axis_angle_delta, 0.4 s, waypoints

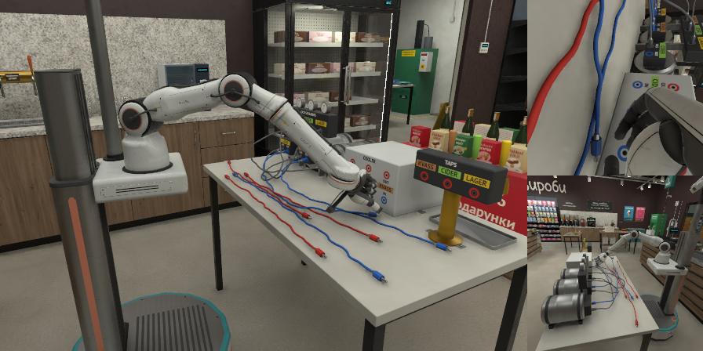R 839 -237 838, 77 -10 -63, 13 99 0, 16, tips 24 40 155, 24 93 157, 9 62 105, -14 57 94, -30 55 85. Base. Camera 108 -1267 1362, 27 91 -32, 96 -29 -1

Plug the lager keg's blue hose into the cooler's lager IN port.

position: 0.1 -0.1 -3.4; rotation: 0.05 0.05 1.00 3.9; gripper: 1.6; thumb: 0.0 0.1 0.0; index: 0.0 0.0 0.0; middle: 0.0 0.0 0.0; ring: 0.0 0.0 0.0; little: 0.0 0.0 0.0
base: 0.0 0.0 0.0
